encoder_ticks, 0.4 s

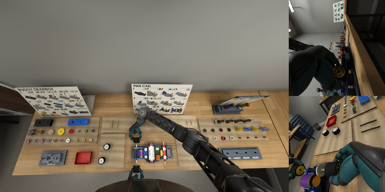R joints 24 5 -69 59 83 -80 -23, 196 61 46, -87 -19 -46, -2 94 -34, 38, tips 15 18 124, 25 70 125, 7 71 125, -10 43 56. L joints -28 37 -83 86 -133 -62 74, -1 51 61, 87 -15 -46, -2 94 -33, 38, tips 16 -16 124, 25 -69 125, 7 -69 125, -11 -43 56. Torso joints 657. Base. Head 0 69. Camera 216 0 887, 36 0 -93, 0 -100 0
2324,2107,1267,2714,2989,1140,1786,38,15,18,124,25,70,125,7,71,125,-10,43,56,1732,2474,1106,3021,538,1345,2893,38,16,-16,124,25,-69,125,7,-69,125,-11,-43,56,657,0,0,2048,2047,2831

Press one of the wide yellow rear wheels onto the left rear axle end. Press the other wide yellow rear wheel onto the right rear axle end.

2324,2108,1267,2716,2989,1140,1787,23,18,41,119,23,58,122,6,60,121,-10,44,56,1742,2463,1104,2997,540,1344,2910,24,18,-39,119,23,-57,122,6,-57,121,-11,-43,56,657,0,0,2048,2045,2831
